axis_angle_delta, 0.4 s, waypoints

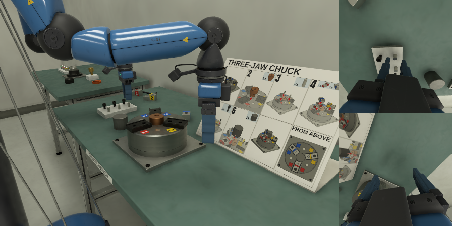R 523 -334 143, 0 0 -100, -47 -88 0, 94. L 394 265 73, 0 0 -100, 11 -99 0, 30. Base. Camera 276 -839 398, 26 90 -35, 96 -29 -3

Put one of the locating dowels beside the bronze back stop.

right position: 0.0 0.0 0.0
left position: 0.1 0.0 -3.1; rotation: -0.15 0.98 -0.14 0.1
base: 0.0 0.0 0.0
